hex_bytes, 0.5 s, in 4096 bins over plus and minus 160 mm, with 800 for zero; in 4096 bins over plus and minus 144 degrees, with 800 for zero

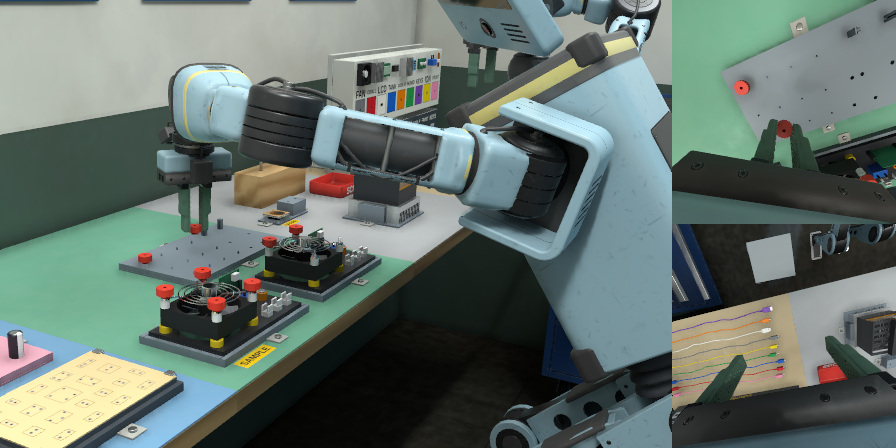R 336 197 1870, 0 100 0, -46 0 -89, 110. L -218 388 1296, -1 100 0, 88 1 47, 19. Base. Camera 470, 1 28 96, 100 -4 0

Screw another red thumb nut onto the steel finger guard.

80080080080080080000045EA546E77FA80652FFFF800800800
